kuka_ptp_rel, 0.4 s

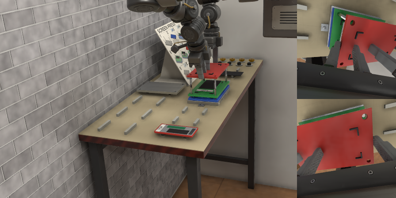R joints 90 13 -106 114 -72 -7 3, 418 -79 130, -1 6 -100, 12 -99 -6, 110. L joints 90 23 -114 123 -46 -18 9, 401 51 130, 5 -40 -92, 11 -91 40, 27. Torso joints 803. Base. Camera -207 1362 569, 52 -78 -35, -85 -53 -9

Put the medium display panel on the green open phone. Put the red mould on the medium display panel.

R: PTP_REL {A1 -1.05, A2 -0.13, A3 -0.56, A4 -0.80, A5 0.45, A6 -1.01, A7 -0.77}
L: PTP_REL {A1 -1.27, A2 -0.01, A3 -0.32, A4 -0.94, A5 0.55, A6 -0.62, A7 -1.35}
L: GRIP(25.6)
